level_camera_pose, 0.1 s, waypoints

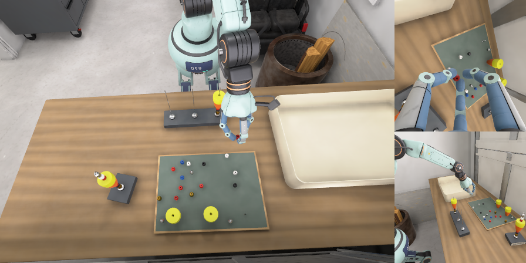R 105 532 256, 9 88 -46, -77 -23 -59, 14, tips 0 -16 146, 12 7 145, -12 7 146. Base. Camera 689, -3 89 46, 100 4 0
R526633314509588454423477441014t500500500i500500500m500500500 B500500500

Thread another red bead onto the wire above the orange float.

R525629320509588454424477439010t500502499m502498499
